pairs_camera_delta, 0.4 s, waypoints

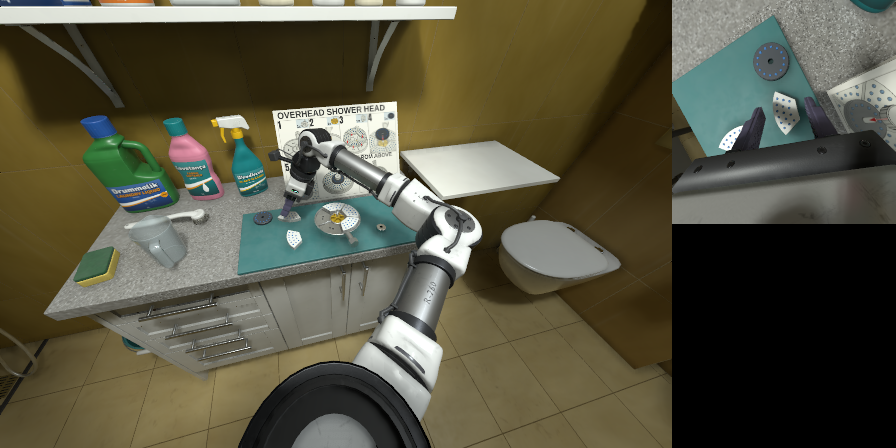R -150 -57 689, -45 63 63, 5 -69 72, 56. Camera 500, 0 -72 -70

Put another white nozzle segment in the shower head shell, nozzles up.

position x=-5 y=+1 z=+0 rotation rx=+0.5 ry=-1.4 rz=-0.7
